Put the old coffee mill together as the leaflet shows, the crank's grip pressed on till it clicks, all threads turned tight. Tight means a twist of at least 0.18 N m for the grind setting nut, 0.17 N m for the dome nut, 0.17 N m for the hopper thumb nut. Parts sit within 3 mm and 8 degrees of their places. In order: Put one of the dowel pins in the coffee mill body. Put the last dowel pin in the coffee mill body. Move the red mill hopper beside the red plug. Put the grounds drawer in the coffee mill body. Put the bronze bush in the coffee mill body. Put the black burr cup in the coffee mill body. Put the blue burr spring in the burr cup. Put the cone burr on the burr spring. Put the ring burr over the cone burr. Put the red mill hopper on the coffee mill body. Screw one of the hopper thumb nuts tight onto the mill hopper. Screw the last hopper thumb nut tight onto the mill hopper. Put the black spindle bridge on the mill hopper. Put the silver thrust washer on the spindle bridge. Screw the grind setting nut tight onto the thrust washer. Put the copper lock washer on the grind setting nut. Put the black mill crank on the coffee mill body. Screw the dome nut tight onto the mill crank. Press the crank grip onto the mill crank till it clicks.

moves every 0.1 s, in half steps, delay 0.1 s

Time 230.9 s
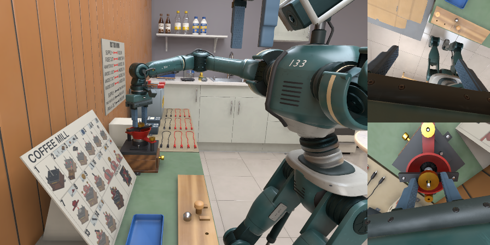C516 R458573496500600501450500413045e519508539 L529497363500600500484500599110e581474320

R500500500500500500460
R500500500500500500460
R500500500500500500464
hold
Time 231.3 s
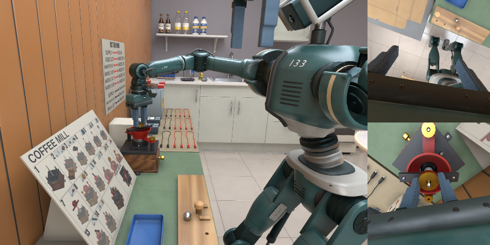C516 R458573496500600501451501413035e519508539 L529497363500600500484500599110e581474320

hold
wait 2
R500500500500546500500
R500500500500590500500
R500500500500606500500e498490496
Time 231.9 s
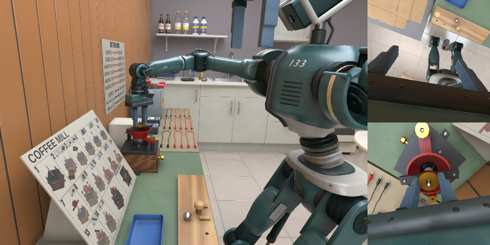C516 R458573497500600501425500434035e519507539 L529497363500600500484500599110e581474320

R500500500500606500500
R500500500500606500500
R500500500500608500500
R500500500500606500500
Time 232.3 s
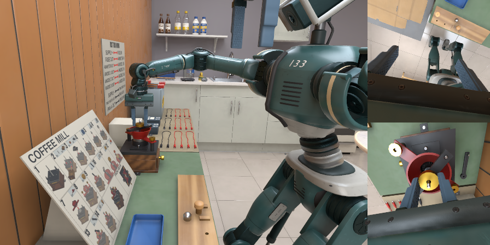C516 R458573497500600501402500519035e519506539 L529496363500600500484500599110e581475320

R500500500500606500500
R499500498500606500500e501488497
R499500498500606500500
R500500500500606500500
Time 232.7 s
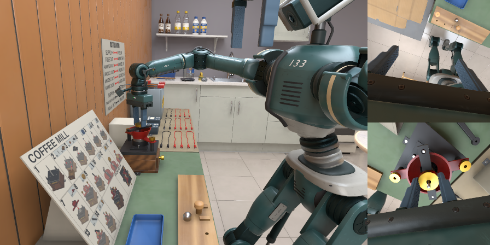C516 R458573497500600501437499578035e519504538 L529496363500600500484500599110e581474320

R500500500500606500500
R500500500500606500500
R498500501500606500500
R498500501500606500500e500488496
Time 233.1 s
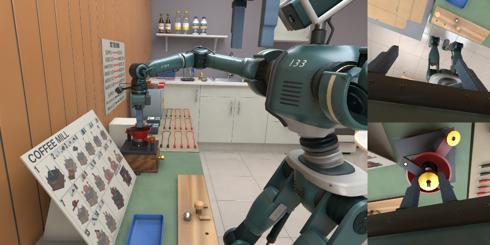C516 R458573497500600501512499599035e519504538 L529497363500600500484500599110e581474320

R498500501500606500500
R498500501500608500500
R498500501501608502500
R498500501501606502500
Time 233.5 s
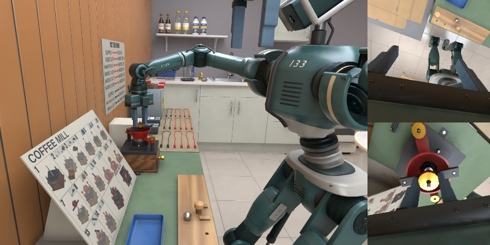C516 R458573496500600501580499560035e519502537 L529496363500600500484500599110e581475320

R500500500500606500500
R500500500500606500500
R500500500500606500500e500486496
R500500500500606500500
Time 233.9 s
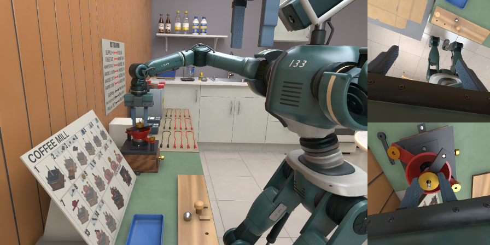C516 R458573496500600501599500484035e519500537 L529496363500600500484500599110e581474320

R500500500500600500510
R500500500500562500500
hold
hold
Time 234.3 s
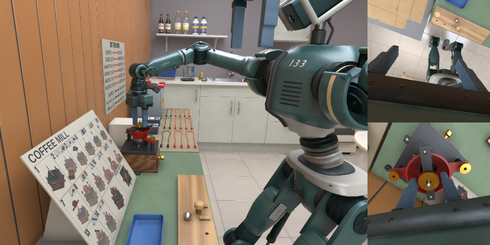C516 R458573497500600501580500440045e519499536 L529497363500600500484500599110e581474320

R500500500500492500500
R500500500500454500500
R501500502500416500500
R501500502500398500500
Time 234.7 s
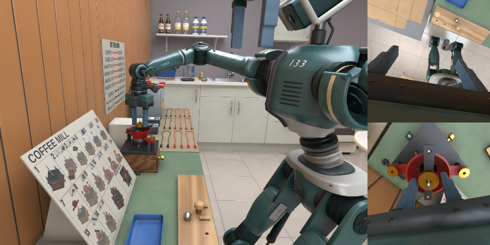C516 R458573497500600501595500469045e519500537 L529497363500600500484500599110e581474320

R500500500500394500500
R499500498500394500500e500502500
R500500500501394502500
R500500500501394502500
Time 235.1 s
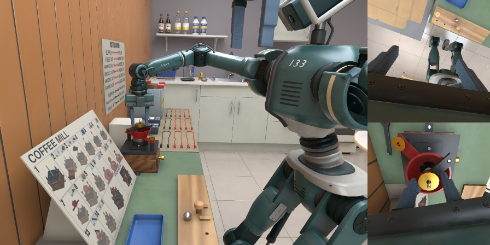C516 R458573496500600501588500547045e519502537 L529497363500600500484500599110e581474320

R500502500500392500500
R500500500500394500500
R500500500500396500500
R500500500500394500500e500500500
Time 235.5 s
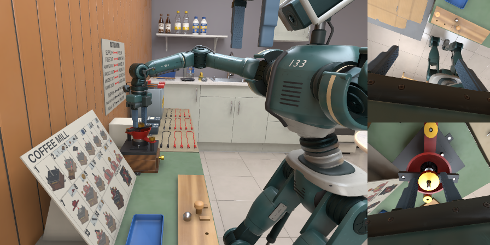C516 R458573496500600501527499596045e519504538 L529497363500600500484500599110e581474320

R500500500500394500500
R500500500500394500500
R500502500500392500500
R498500501500394500500
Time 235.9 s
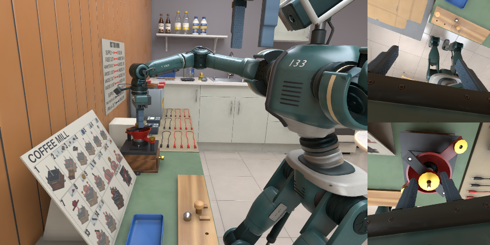C516 R458574496500600501449499586045e519505538 L529497363500600500484500599110e581474320

R500498500500394500500
R500500500500394500500e500500500
R500500500500394500500
R500500500500394500500
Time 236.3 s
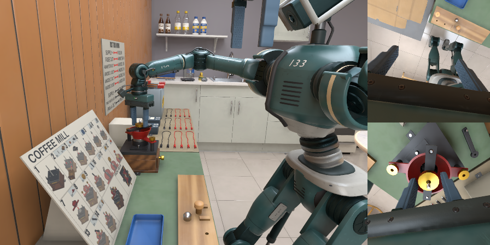C516 R458573496500600501403500523045e519506539 L529496363500600500484500599110e581474320

R500500500500394500500
R500500500500394500500
R500500500500394500500
R500500500500394500500e500502500
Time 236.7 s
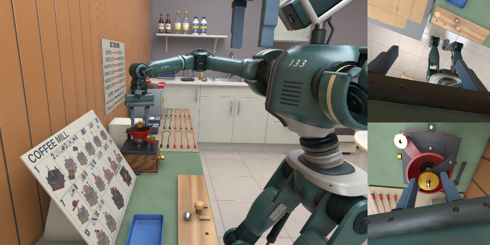C516 R458573497500600501416501445045e519508539 L529497363500600500484500599110e581474320

R500500500500402500500
R499500498500440500500
R500500500500478500500
hold
